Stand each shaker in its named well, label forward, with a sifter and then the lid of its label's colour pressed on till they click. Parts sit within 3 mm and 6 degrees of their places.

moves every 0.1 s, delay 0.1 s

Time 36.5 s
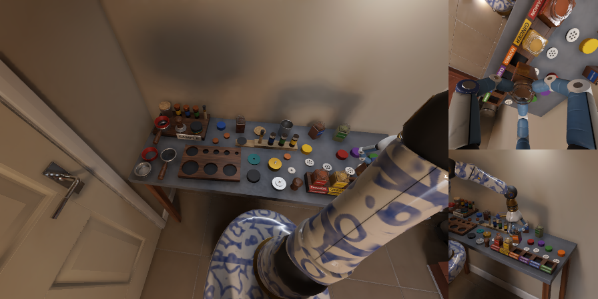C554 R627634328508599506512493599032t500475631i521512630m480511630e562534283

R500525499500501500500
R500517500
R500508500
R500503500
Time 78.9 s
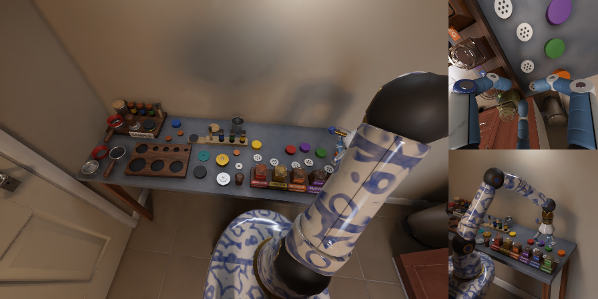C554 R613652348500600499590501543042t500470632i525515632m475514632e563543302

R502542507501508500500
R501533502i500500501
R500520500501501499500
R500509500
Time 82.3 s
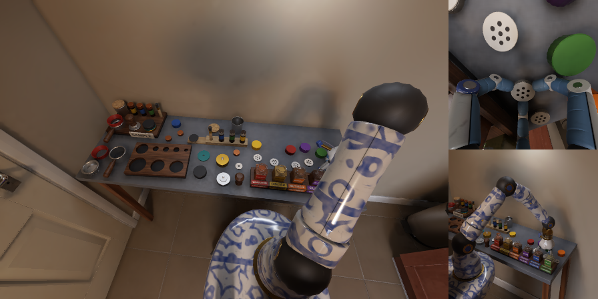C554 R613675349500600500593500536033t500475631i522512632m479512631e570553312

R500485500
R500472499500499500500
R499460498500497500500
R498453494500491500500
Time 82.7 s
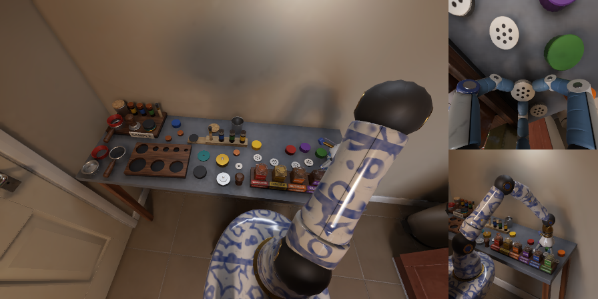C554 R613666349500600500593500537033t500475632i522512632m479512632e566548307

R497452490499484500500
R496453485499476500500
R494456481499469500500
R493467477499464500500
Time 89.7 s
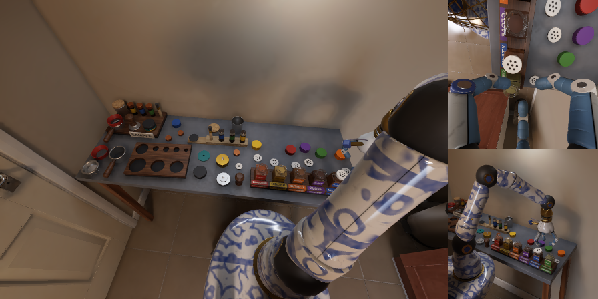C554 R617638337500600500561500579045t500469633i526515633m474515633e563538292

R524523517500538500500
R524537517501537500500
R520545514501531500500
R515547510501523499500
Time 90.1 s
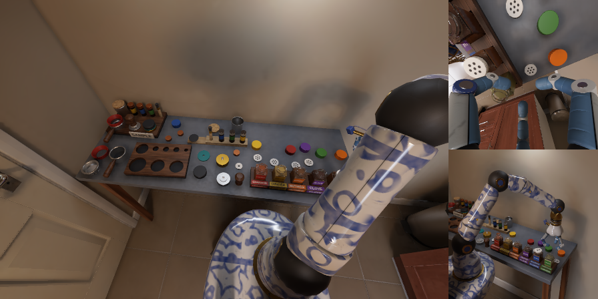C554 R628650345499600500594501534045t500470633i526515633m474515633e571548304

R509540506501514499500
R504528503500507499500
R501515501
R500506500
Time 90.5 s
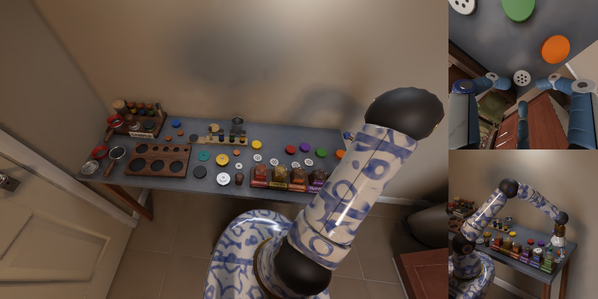C554 R631665347500600499599500516045t500470633i526515633m474515633e575555310

hold
hold
hold
R499505499
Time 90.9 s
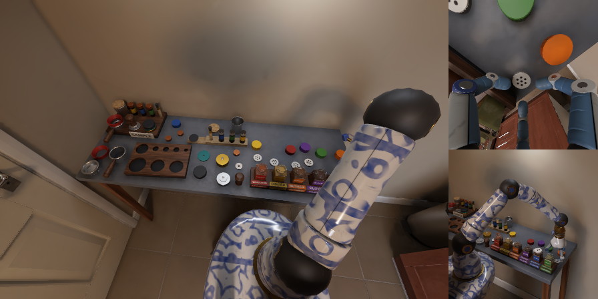C554 R631665347500600500599500516045t500470633i526515633m474515633e575555310

R499510499
R500517499
R500521499
R500518500
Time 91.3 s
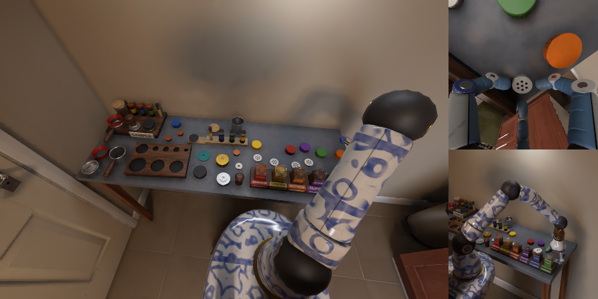C554 R631673346500600499599500516045t500470633i526515633m474515633e577558312

R500512500
R500506500
Rm501500500
Ri498499499m502499499
Rt500502499i495497498m505497498
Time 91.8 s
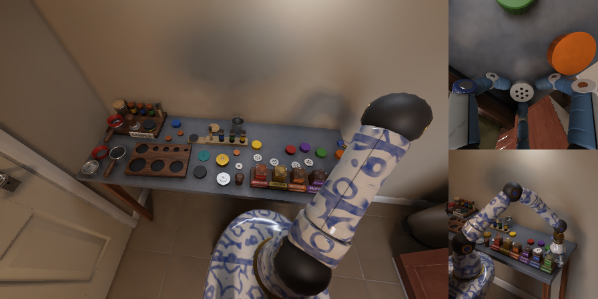C554 R631675347500600500599500516044t500470632i526515632m474515632e578559313

Rt500505498i491495497m509495497
hold
Rt500505499i494497498m506497498
hold
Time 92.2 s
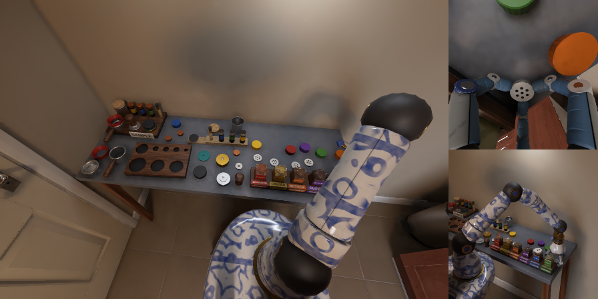C554 R631675346500600500599500516033t500473631i520512631m480511630e578559313

Ri495497498
Rt500504499
R500497500
R500490500
R500479498500496500500
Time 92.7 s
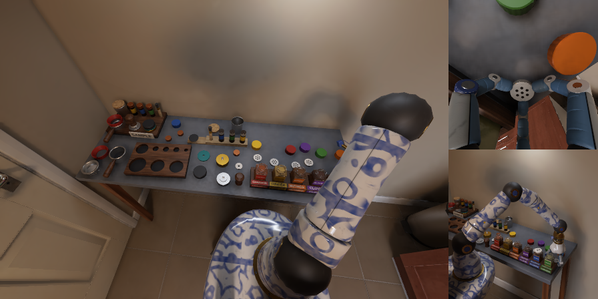C554 R631673346500600500599500516033t500473631i520512631m480512631e577558312

R499466495500491500500
R497456491500484500500
R496451487500476500500
R496451484500469500500
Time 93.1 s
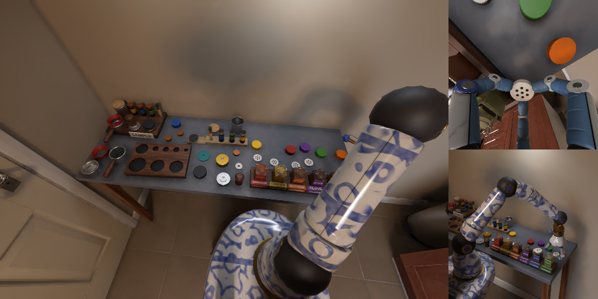C554 R630656343500600500592499539033t500473632i520512631m480512631e573549304

R495453483499465500500
R494461481499463500500
R494473481499462500500
R495485482499463500500
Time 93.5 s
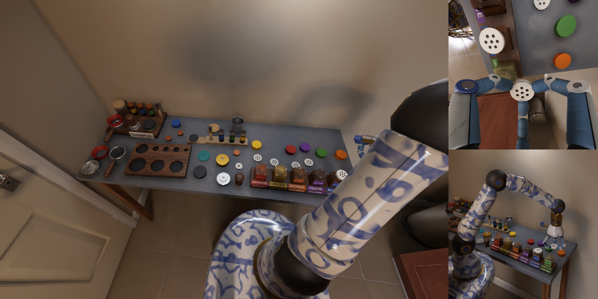C554 R627639335501600500559499581033t500473632i520512631m480512631e568540292

R496494484499465500500
R496500486499469500500
R497502489499477500500
R498506493499486501500
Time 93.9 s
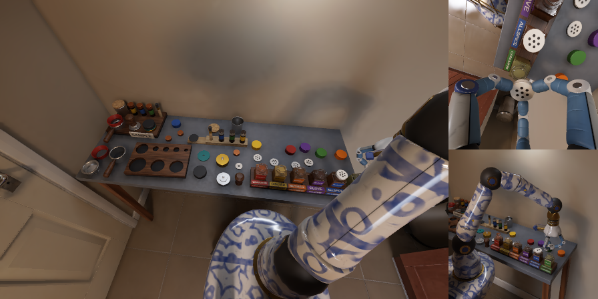C554 R626639329501600500515500599033t500473632i520512631m480512631e567537286

R499512497500494501500
R500514499500498500500
R500510500
R499506500
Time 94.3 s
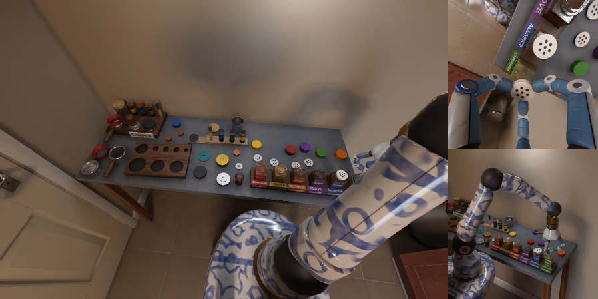C554 R625643328500600500511500599033t500473632i520512631m480512631e569538287

R500504500
hold
R500500500
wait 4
R501506500499500500500
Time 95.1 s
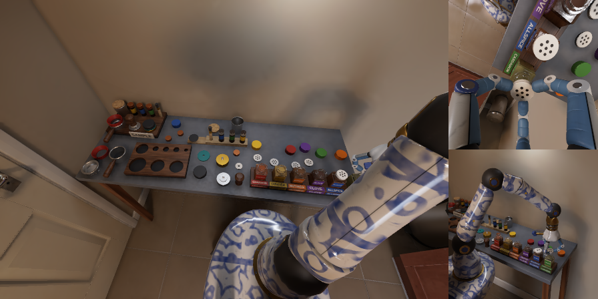C554 R625644328500600500512500599033t500473632i520512631m480512631e569538287

R501512500498500499500
R501512501498500499500
R500508501
R500507500t500504498m504496498
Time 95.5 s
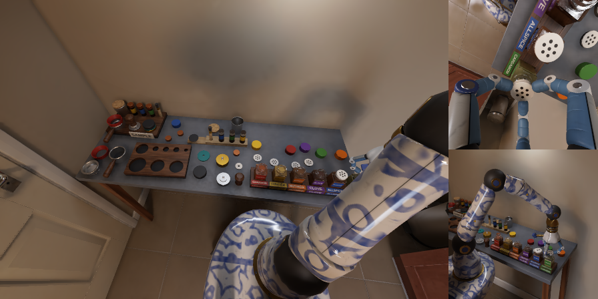C554 R626649328501600497512503599033t500473632i520512631m480512631e571540290

R500506500
R501504500
R501503500t500503499i497497499m504498499
R500501500t500501500i499499500m501499500
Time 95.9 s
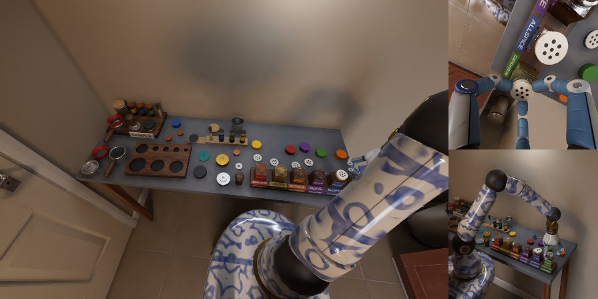C554 R626651328501600497512503599033t500473631i520512631m479511631e571540291

Rt500499500i500501500m500501500
Rt500499500i501501500m499501500
R500500499t500498500i502501500m498501500
Rt500498500i502501500m498501500
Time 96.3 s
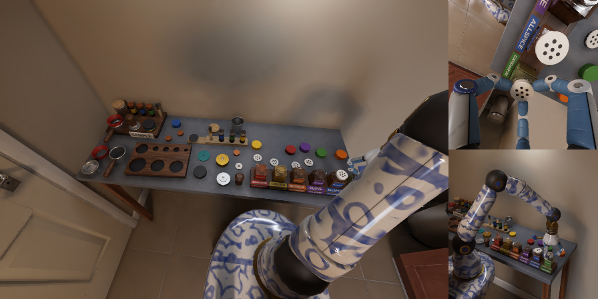C554 R626651328501600497512503599037t500471632i522513631m478512631e571540290

Rm498501500
R499499500i502501500m498501500
R499492500501500501500i502501501m498502501
R499486499503500501500i499499501m502500501
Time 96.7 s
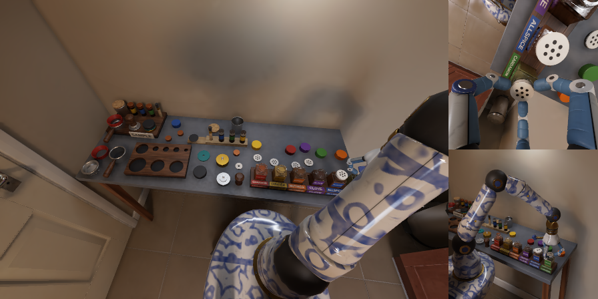C554 R625650328501600498512502599041t500470632i524514631m476513631e571540290

R499488499t500502501i497498501m503499501
R499495500t500503501m504498501
R500499501t500503500i496498500m504498500
Rt500505500i496498500m504497500
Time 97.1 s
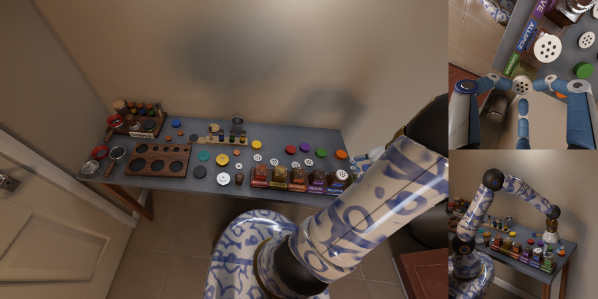C554 R625647328500600500512500599034t500472633i521512632m479512633e570539288

Rt500505500i496498500m504497500
Rt500504500i496498500m504497500
Rt500504500i496497500m504498500
Rt500504500i496497500m505498500
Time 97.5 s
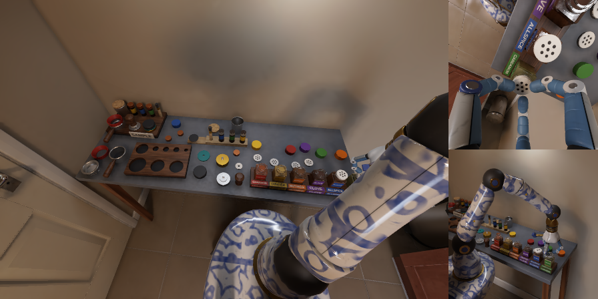C554 R625647328500600500512500599023t500478633i516510632m484509633e570539288

R500501500t500504500i496497500m505498500
R500502500t500504500i496498500m504497500
R500503500t500505500i496498500m504497500
R500503500t500505500i496498500m504497500
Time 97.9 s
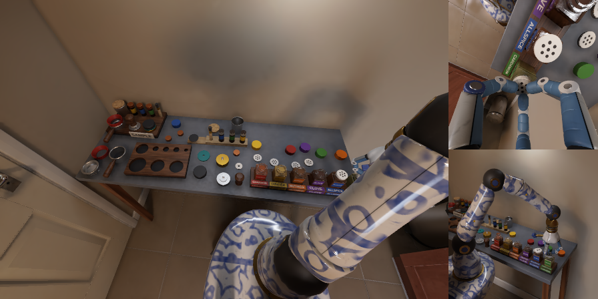C554 R625647328500600500512500599012t500483633i512507633m489506633e570539288

R500505500t500505500i496498500m505498500
R500508500t500505500i496498500m505498500
R501510501t500505500i496497500m505498500
R501513501t500504500i496498500
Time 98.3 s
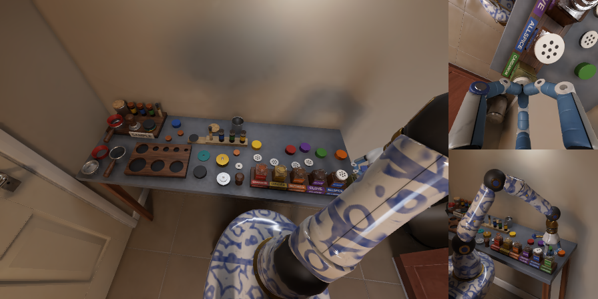C554 R626649329501600500512500599001t500490632i508504632m494503632e571539289

R501515500t500504501
R501516500
R501517500
Rt500504501
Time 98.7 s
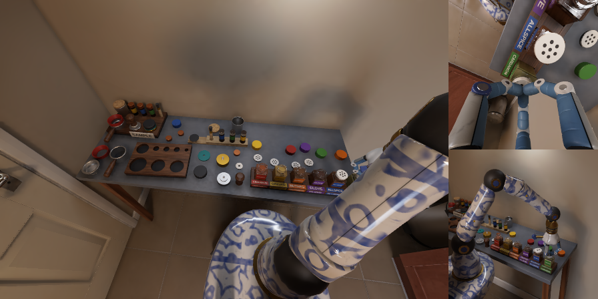C554 R626649329501600501512499599000t500492631i508504632m494503632e572540290

hold
Ri500501501
R500516501m500500501
R500511500t500499501m500500501
R499504500t500502499i495497497m505497497
R494494503500503501500t500496500i500500499m499500499
R488482506500508501500t500486502i510506501m488507501
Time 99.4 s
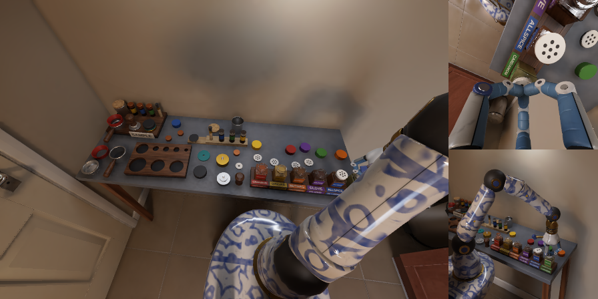C554 R625649328500600500512500599000t500493631i508504631m494504631e570539288

R477469511500515500500t500479503i517510502m481511502
R467466516500522500500t500482503i516509502m482510502
R457473522500528501500t500490501i510506501
R451484526500532501500
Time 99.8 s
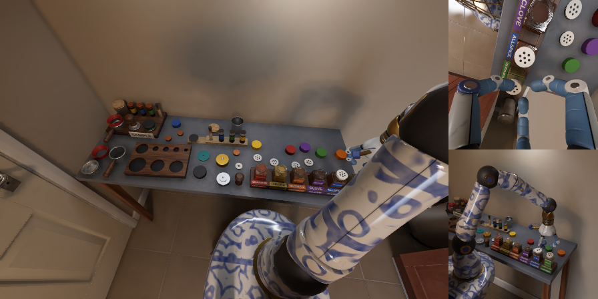C554 R614637334501600500538499593038t500472634i523513633m477514633e559534285

R448498528500535501500t500499499
R449512528500535501500t500500499
R452527527500533501500t500500499
R456539524500530501500
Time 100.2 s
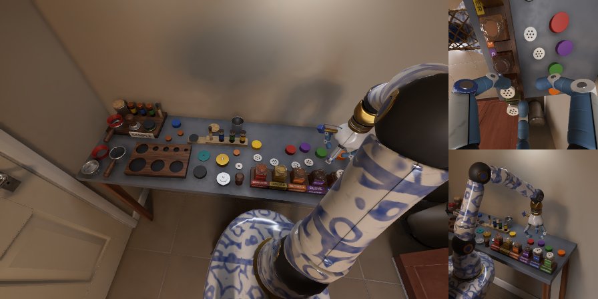C554 R592638346501600500578500563044t500470633i526515633m474515633e552534289

R465543519500524501500
R475542514501518501500
R486532508501510500500
R495520503501504500500
